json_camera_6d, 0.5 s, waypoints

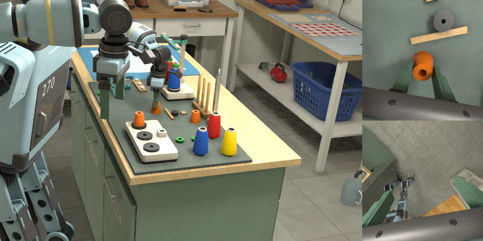R -159 -39 1244, -8 90 42, -17 41 -90, 110. L -102 -73 2218, -8 90 43, -9 42 -90, 35. Base. Camera 936, 8 -90 -42
{"right": {"position": [-0.159, -0.039, 1.244], "rotation": [0.983, 0.142, -0.120, -0.169, 0.405, -0.898], "gripper": 0.110}, "left": {"position": [-0.102, -0.073, 2.218], "rotation": [0.992, 0.116, -0.050, -0.094, 0.418, -0.903], "gripper": 0.035}, "base": [0.000, 0.000, 0.000]}

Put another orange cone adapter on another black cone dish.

{"right": {"position": [-0.159, -0.039, 1.244], "rotation": [0.983, 0.142, -0.120, -0.169, 0.405, -0.898], "gripper": 0.110}, "left": {"position": [-0.102, -0.082, 2.202], "rotation": [0.992, 0.116, -0.050, -0.094, 0.418, -0.904], "gripper": 0.000}, "base": [0.000, 0.000, 0.000]}
